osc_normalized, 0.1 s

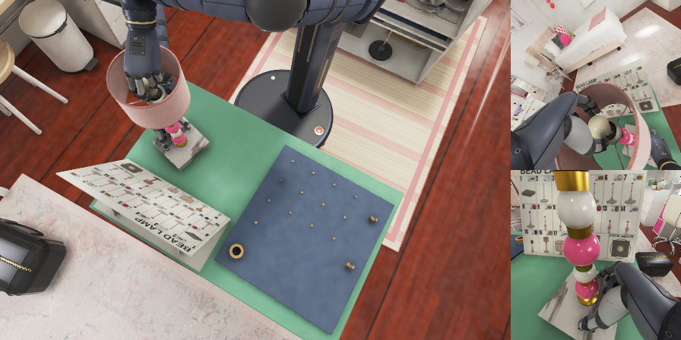R 551 41 42, -14 57 -81, 97 23 0, 59, tips 16 -3 124, 15 98 125, 6 43 75, -10 41 66, -22 39 59. L 550 57 400, 2 0 -100, -68 -73 -1, 47, tips 15 -15 124, 24 -78 126, 6 -78 125, -10 -40 66, -22 -39 60. Base. Camera 602 554 1081, -18 -24 -95, -80 60 0

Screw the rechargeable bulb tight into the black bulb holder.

[0.000, 0.000, 0.000, 0.000, 0.000, 0.000, -0.22, 0.000, 0.000, 0.000, 0.000, 0.000, 0.000, 0.000, 0.000, 0.000, 0.000, 0.000, 0.000, 0.000, 0.000, 0.000, 0.000, 0.000, 0.000, -0.001, -0.001, 0.343, 0.03, 0.000, 0.000, 0.000, 0.000, 0.000, 0.000, 0.000, 0.000, 0.000, 0.000, 0.000, 0.000, 0.000, 0.000, 0.000, 0.000, 0.000, 0.000]
